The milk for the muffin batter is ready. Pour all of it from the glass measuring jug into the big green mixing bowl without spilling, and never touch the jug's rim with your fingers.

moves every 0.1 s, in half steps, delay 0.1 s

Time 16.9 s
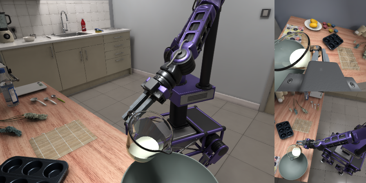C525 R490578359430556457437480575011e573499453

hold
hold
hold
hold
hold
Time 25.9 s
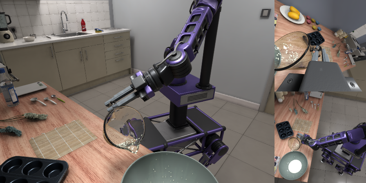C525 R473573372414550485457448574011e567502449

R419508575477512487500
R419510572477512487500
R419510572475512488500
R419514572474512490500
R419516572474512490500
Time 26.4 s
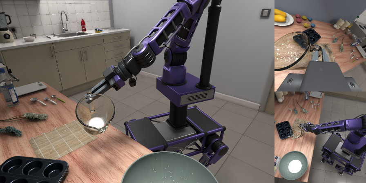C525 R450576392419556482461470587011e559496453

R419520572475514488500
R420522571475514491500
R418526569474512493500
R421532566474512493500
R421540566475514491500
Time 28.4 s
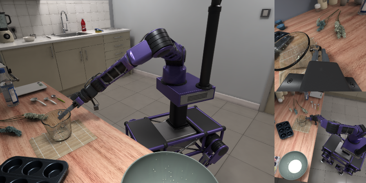C525 R401622433422557473483522596011e520536428

hold
hold
R500502500501500499512
hold
hold
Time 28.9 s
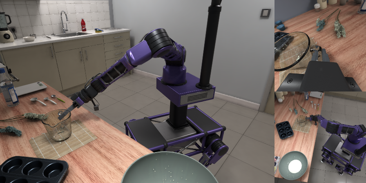C525 R401623433422557473484523596012e519536429

hold
R504498501
R510492504
R523482507
R537470512
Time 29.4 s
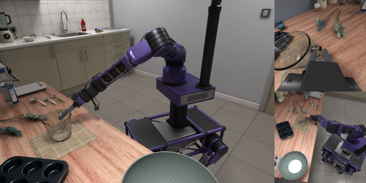C525 R402622433423558473484523596023e520535429

R552456517e548458503
R562444521
R560440520
R549444517
R536456511
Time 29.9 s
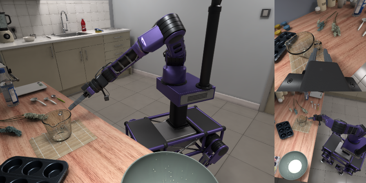C525 R415612437423557473484523596023e532522432

R522470506
R510484504
R503494503e507502498
Re505508494
R501500499501498501500
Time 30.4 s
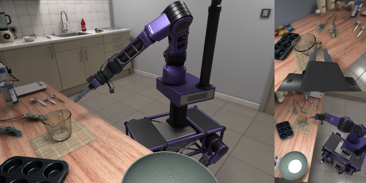C525 R421603440423558473484523596023e538514436

hold
R500500500500500500500
hold
hold
hold
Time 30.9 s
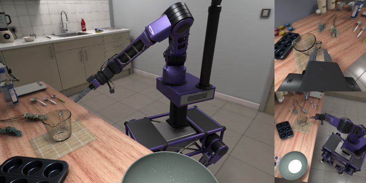C525 R422603440423557473483522596023e539515435

hold
hold
hold
hold
hold
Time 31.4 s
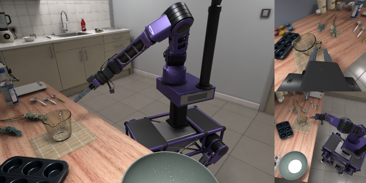C525 R422603440423557473483522596023e539515435

hold
hold
hold
hold
hold
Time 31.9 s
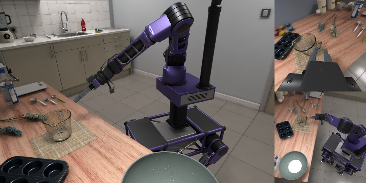C525 R422603440423557473483522596023e539515435

done
